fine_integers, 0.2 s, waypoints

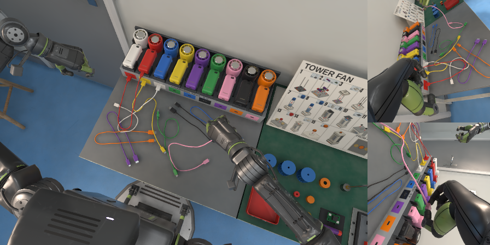R 448 -176 194, 76 -4 -65, 6 100 1, 5, tips 17 33 107, 18 61 108, 7 45 63, -10 43 56, -22 42 51. L 431 336 222, 0 -1 -100, -28 96 -1, 26, tips 16 -19 106, 16 -75 107, 6 -44 74, -10 -40 66, -21 -39 59. Base. Camera 167 -133 951, 30 10 -95, 35 -94 1
44776,-17554,19409,721,22787,-250,462,1736,3298,10651,1785,6059,10816,653,4461,6259,-987,4265,5583,-2186,4166,5105,43106,33613,22165,-4378,31096,-124,2572,1613,-1877,10642,1628,-7508,10738,632,-4391,7381,-1015,-4004,6573,-2124,-3941,5945,0,0,0

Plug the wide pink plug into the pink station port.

44889,-17340,24456,-761,22521,448,0,1872,4580,10019,2013,4748,10098,651,4463,6250,-996,4285,5551,-2137,4121,5173,43119,33627,22176,-4376,31097,-127,2576,1650,-1882,10640,1629,-7514,10733,634,-4380,7356,-1025,-3994,6538,-2155,-3942,5882,-1,2,-2
